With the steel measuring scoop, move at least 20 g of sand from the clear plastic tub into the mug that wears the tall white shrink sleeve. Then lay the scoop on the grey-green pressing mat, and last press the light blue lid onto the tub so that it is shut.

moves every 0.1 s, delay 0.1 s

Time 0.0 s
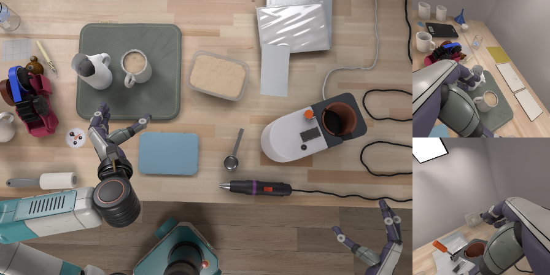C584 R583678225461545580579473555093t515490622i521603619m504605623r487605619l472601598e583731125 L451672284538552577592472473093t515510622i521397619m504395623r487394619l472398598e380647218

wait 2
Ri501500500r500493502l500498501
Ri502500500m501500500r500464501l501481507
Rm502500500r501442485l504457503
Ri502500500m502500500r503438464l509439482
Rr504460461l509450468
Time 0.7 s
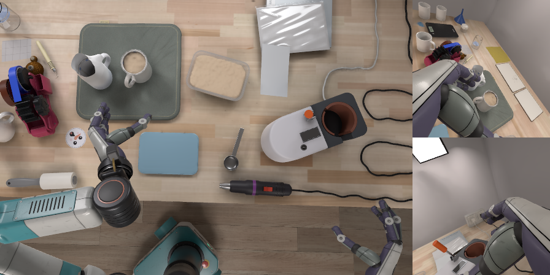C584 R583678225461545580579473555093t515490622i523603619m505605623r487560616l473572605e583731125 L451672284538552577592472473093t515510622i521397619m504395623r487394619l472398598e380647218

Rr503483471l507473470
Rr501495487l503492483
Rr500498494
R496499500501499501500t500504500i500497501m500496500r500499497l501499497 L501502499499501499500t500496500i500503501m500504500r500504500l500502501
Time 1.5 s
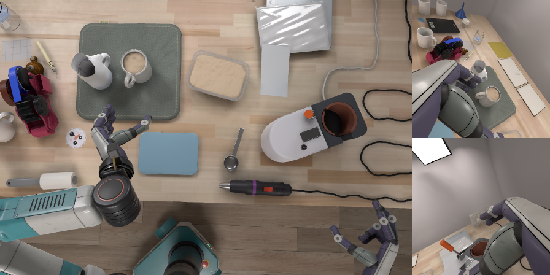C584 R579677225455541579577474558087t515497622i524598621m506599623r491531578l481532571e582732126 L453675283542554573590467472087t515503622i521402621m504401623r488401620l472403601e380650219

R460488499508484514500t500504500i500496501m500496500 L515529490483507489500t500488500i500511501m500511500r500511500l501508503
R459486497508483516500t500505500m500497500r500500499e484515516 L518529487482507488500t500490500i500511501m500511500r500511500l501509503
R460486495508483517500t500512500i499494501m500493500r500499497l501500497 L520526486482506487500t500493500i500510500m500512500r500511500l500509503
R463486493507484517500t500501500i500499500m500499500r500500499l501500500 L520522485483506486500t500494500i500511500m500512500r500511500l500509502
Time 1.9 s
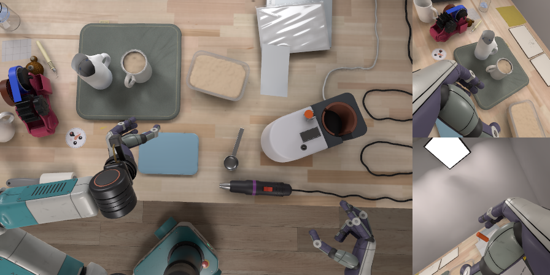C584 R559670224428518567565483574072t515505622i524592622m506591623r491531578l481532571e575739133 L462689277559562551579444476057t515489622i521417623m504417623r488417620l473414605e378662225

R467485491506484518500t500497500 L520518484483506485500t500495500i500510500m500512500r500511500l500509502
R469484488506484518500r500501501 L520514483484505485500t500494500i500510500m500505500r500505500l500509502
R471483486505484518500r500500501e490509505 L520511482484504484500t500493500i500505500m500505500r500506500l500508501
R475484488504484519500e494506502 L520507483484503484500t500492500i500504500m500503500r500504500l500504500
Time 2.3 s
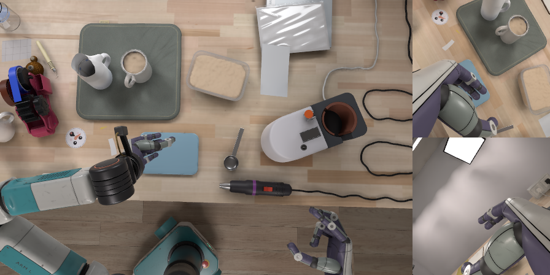C584 R545663219413490549549491586071t515504622i524591622m506591623r491531578l482532570e569744136 L472697269577557531562423487038t515482622i521430623m504429623r488428620l472425608e377669228

R479485489503485520500e497505499 L520503486485503483500t500492500l500504500
R482485489502485520500e496505499 L520499487485502483500t500498499i500504500m500503500
R485484489501485520500e498503498 L518495487485501482500t501488496i500509498m500505498
R487484489501486520500e497503499 L518492488486500482500t500498500i500499500m500501500
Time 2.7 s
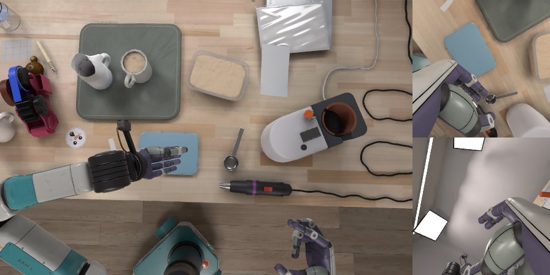C584 R536655213412462527529500596072t515504622i524591622m506591623r491531578l482532570e568746136 L481697262590540516540409505027t515475622i521433623m504432623r488431620l472429608e375673227

R492486490500487521500e499503497 L519489492486500482500i500497500m500499500
R496487492499487521500e497504498 L519486494486500482500
R498488493498487521500e495505501 L517484495487499481500
R499488494497487521500e498502499 L514481498487497481500
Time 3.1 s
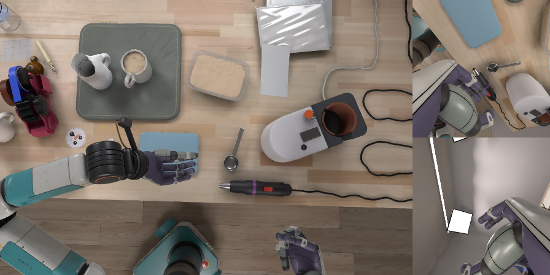C584 R533649209422439512511506599072t515504622i524591622m506591623r491531578l482532570e567747135 L489692259597520511517404523025t515472622i521432623m504433623r488431620l472430608e375675227

R501490497496487521500e497502500 L512480501487497482500
R504491500496488521500e494504503 L511478503487496482500
R505493502495488521500e500501499 L509477505487495482500
R506495504494488521500e505498496 L506476508487495482500
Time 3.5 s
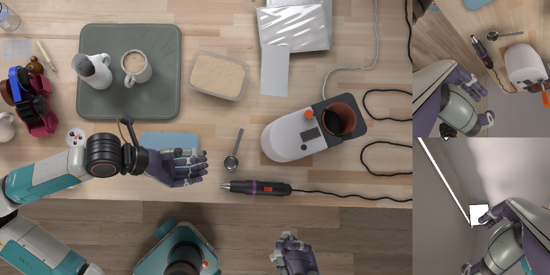C584 R535643208444417503489512599072t515504622i524591622m506591623r491531578l482532570e565749136 L495683259599495515489410542026t515473622i521432623m504432623r488432620l472430608e374677227

R508496506494489521500e505497496 L504476510487495482500
R508498509493490521500e505497497 L502476512487494482500
R508501511492490520500e510493494 L500476515486493483500
R508503512492489520500e526479485 L498477517486492483500
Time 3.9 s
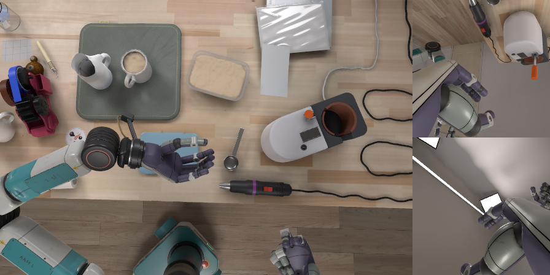C584 R539641211472404505468514594072t515504622i524591622m506591623r491531578l482532570e567747135 L496671264592472527462427556026t515473622i521432623m504432623r488432620l472430608e374680227

R510505514491489521500e538463479 L497478519486492484500
R511508517490490521500e534462482 L494480520486492484500
R509510519489491520500e522470491 L492481522485491485500
R508513521488492520500e513479498 L490483524485491485500
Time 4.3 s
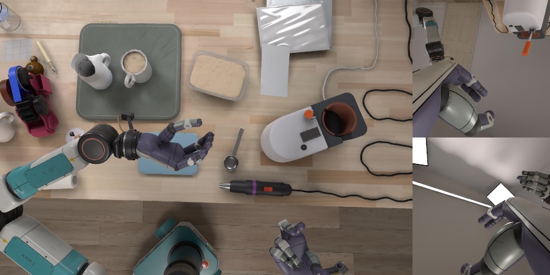C584 R544644219505402518447513584072t515504622i524591622m506591623r491531578l482532570e581733128 L494660275577458547437456564026t515473622i521432623m504432623r488432620l472430608e373685227

R507515522488492520500e508484502 L489486525485491486500
R506518523487492520500 L488489525484491487500
R504519523487492519500 L487491526483491487500
R502522524486492519500 L486494526483491487500
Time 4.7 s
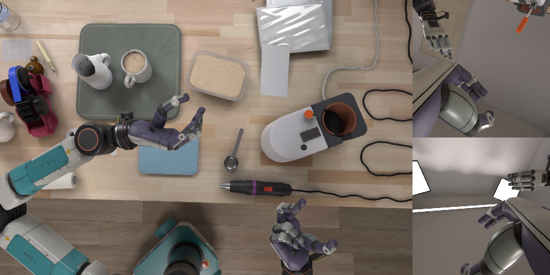C584 R548652229530413538434510574072t515504622i524591622m506591623r491531578l482532570e584727129 L488655287560458567422486561026t515473622i521432623m504432623r488432620l472430608e373689227

R501524524486492519500 L485497526483491488500
R500526524485493519500 L485500525482492490500
R498528524484493519500 L485503524481493490500
R495530523484494518500 L485507522480493491500
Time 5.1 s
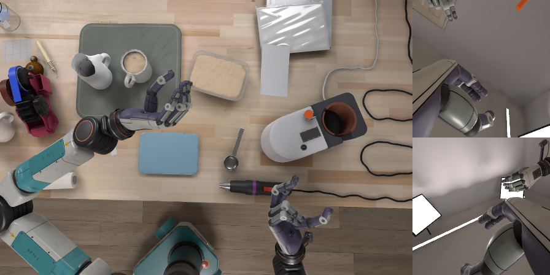C584 R549662240545431557425505566072t515504622i524591622m506591623r491531578l482532570e584724132 L482654297546467583415512552026t515473622i521432623m504432623r488432620l472430608e374694228

R494533522484494517500 L486509521480493492500
R492533520483494517500 L487513519479494492500
R490534519482495517500 L488515516479495493500
R488536517482495516500 L490518513478496494500
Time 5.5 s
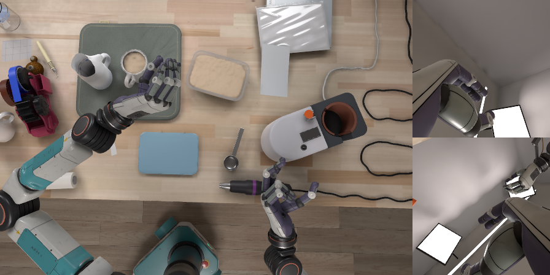C584 R547680251554466577418499557072t515504622i524591622m506591623r491531579l482532570e584720138 L475661308533493594415540533026t515473622i521432623m504432623r488432620l472430608e375700229

R486537515481495516500 L492520510478497495500
R486538513480496516500 L495522506478499496500
R484538511480496515500 L497523502478500496500
R482538508480496514500 L499523498478502497500
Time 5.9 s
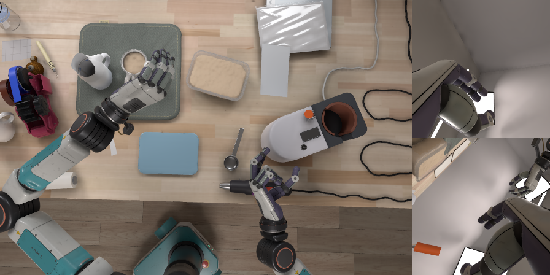C584 R541696258553498585415495553072t515504622i524591622m506591623r491531579l482532570e583717141 L472670312531518593417553517026t515473622i521432623m504432623r488432620l472430608e374699228

R481538505480497514500 L502523494478503498500e499496499
R480537502479497513500 L504524489478505499500e499498499
R479537500478497513500e497484513 L505523485478507499500
R478535497478497512500 L505521480478508499500
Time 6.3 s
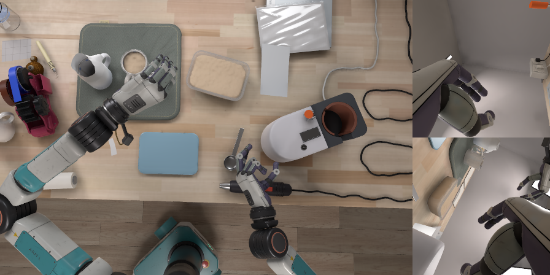C584 R532716260545539581414494551072t515504622i524591622m506591623r491531579l482532570e581710148 L473683309537550578420559500026t515473622i521432623m504432623r488432620l472430608e373697227

R478533493478497511500 L506518476479510500500
R478533491477498511500 L508517472480512500500
R478531489477498511500e494486514 L509513469481513500500
R478527486479498509500 L507510468483514500500
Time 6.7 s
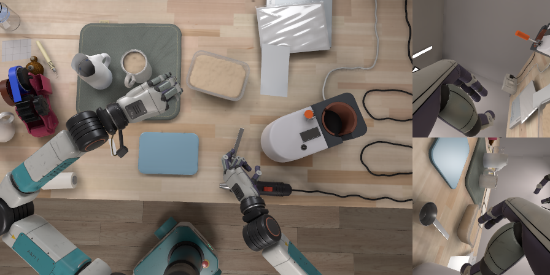C584 R522733257533570563413496549072t515504622i524591622m506591623r491531579l482532570e579705154 L477692297547571553419559494026t515473622i521432623m504432623r488432620l472430608e373697226

R482521487482498508500 L505507470486513500500
R486516490485498506500 L504505477490510500500
R490510492490499504500 L502503484493507500500
R494505495495499502500 L500501491496504500500
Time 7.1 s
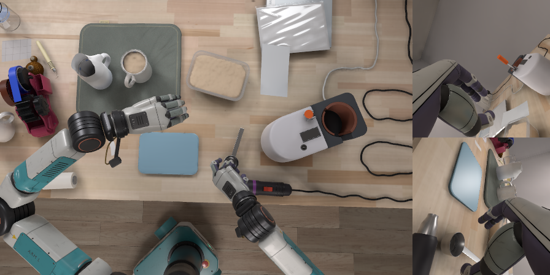C584 R514742251523587544412499548072t515504622i524591622m506591623r491531579l482532570e577704158 L479695285554578530418558497026t515473622i521432623m504432623r488432620l472430608e373698226

hold
R499499498499500500500
R500499500 L500499500
hold
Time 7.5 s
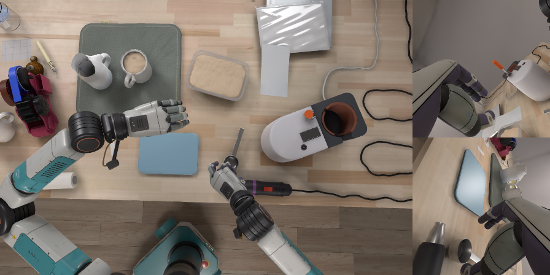C584 R513743250522588541412500547072t515504622i524591622m506591623r491531579l482532570e576704158 L479695283555579527418558498026t515473622i521432623m504432623r488432620l472430608e372698226

hold
hold
R501503503t500503500i500496501m500498500
R503508506i500495501m500499500r500500499
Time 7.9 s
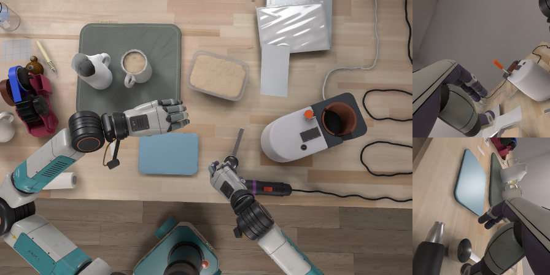C584 R513743250522588541412500547072t515504622i524591622m506591623r491531579l482532570e576704158 L479695283555579527418558497026t515473622i521432623m504432623r488432620l472430608e373698226

R504514508t500511500i499492501m500495500r500499497l501500498
R505518511t500502500i500499500m500498500r500500499l500501500
R505520511t500506500i500499500m500496500r500500499l501500500
R505520509t500496500i500503500m501500500r500500501l500501502
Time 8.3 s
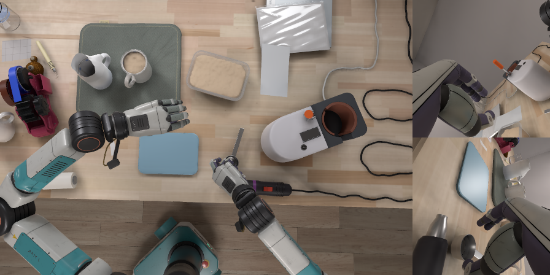C584 R515750255522589541412500547061t515510622i524585623m506587623r491531577l482532569e574708160 L479695283555579527418558497026t515473622i521432623m504432623r488432620l472430608e373698226

R504518506t500497500
R503515504t500497500m500501500
R502510502
R501506501l501500500
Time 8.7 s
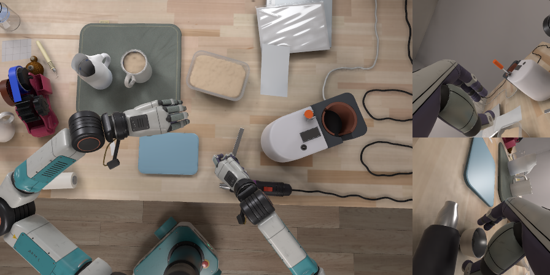C584 R517757257522589541412500547064t515508622i524587623m506587623r491531578l481533571e572712160 L479695283555579527418558497026t515473622i521432623m504432623r488432620l472430608e373698226

R500502500
hold
hold
hold
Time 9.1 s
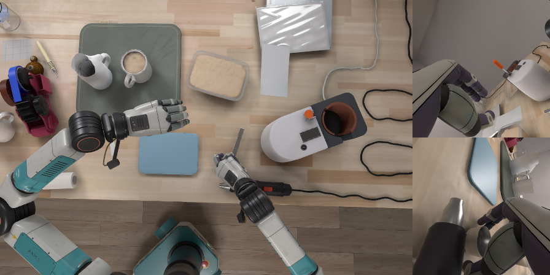C584 R517758257522588541412500547064t515508622i524587623m506587623r492531578l482532570e572713160 L479695283555579527418558497026t515473622i521432623m504432623r488432620l472430608e373698226

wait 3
Rt500504500m500497500
Rt500505500i500498500m500495500
R500499500m500495500
Rt500503500i500498500m500495500
Ri500497500m500495500
Ri500497500m500495500
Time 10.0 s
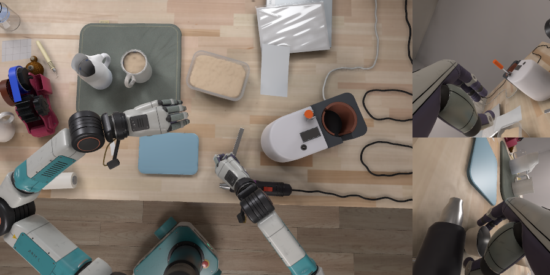C584 R517758257522588541412500547055t515513622i523585623m506581623r492531578l482532570e572712160 L479695283555579527418558497026t515473622i521432623m504432623r488432620l472430608e373698226

Rt500502500i500497500m500495500
Rt500502500i500497500m500495500
Rt500503500i500497500m500495500
Rt500503500m500495500
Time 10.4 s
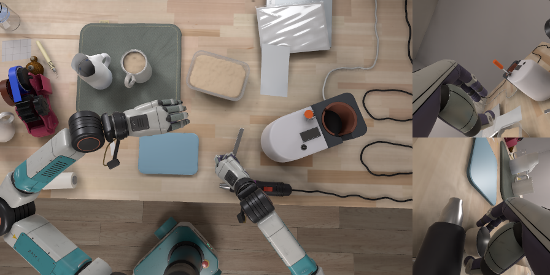C584 R517758258522588541412500547049t515515622i523582623m506576623r492531578l482532570e572712160 L479695283555579527418558497026t515473622i521432623m504432623r488432620l472430608e373698226

Rt500503500i500498500m500495500
Rt500498500i500497500m500499500
hold
hold
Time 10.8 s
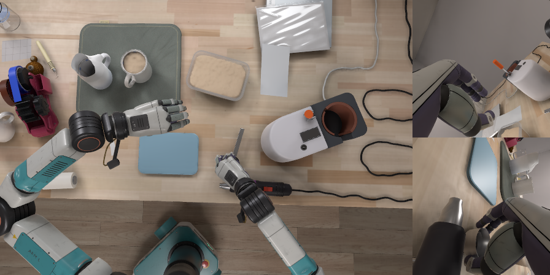C584 R517758258522588541412500547046t515515623i523579623m506573624r492531578l482532570e572712160 L480695283555579527418558497026t515473622i521432623m504432623r488432620l472430608e373698226

Ri500495500
Ri500494500 L500500500
Ri500493500 L501500500
R500499499i500493500
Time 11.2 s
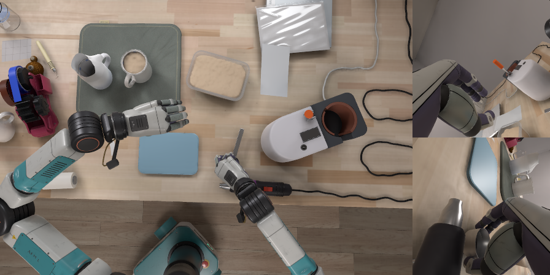C584 R517758258522588541412500547045t515514622i523574623m506573623r492531578l482532570e572712160 L479695283555579527418558497026t515473622i521432623m504432623r488432620l472430608e372698226

Ri500493500
Rt500508499i500496499m500497499r500500499
Rt501517497i499493499m500492498r500499497l501499498
Rt502526494i499490497m500489496r500499496l501499496
